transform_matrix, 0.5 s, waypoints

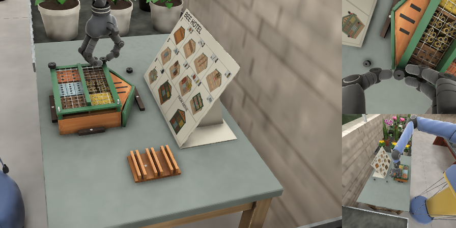R 641 -273 93, 0 0 -100, -97 -24 0, 27, tips 0 -25 159, 15 24 160, -15 24 160. Base. Camera 282 -1409 754, 40 69 -60, 89 -45 7
matrix: 0.236 -0.972 0.003 0.641 -0.972 -0.236 0.004 -0.273 -0.003 -0.004 -1.000 0.093; gripper: 0.027; thumb: 0.000 -0.025 0.159; index: 0.015 0.024 0.160; middle: -0.015 0.024 0.160
base: 0.000 0.000 0.000

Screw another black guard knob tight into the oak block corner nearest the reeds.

matrix: 0.930 -0.369 0.003 0.640 -0.369 -0.930 -0.004 -0.271 0.004 0.002 -1.000 0.093; thumb: 0.000 -0.026 0.159
